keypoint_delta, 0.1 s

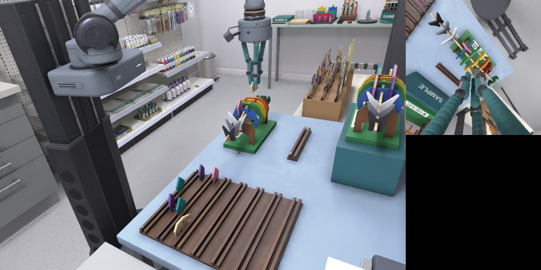R 146 330 918, 0 100 0, -86 0 50, 11. Base. Camera 1342, -5 49 87, 100 9 0

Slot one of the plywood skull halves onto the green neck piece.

R516505543491500506510500494 B500500500
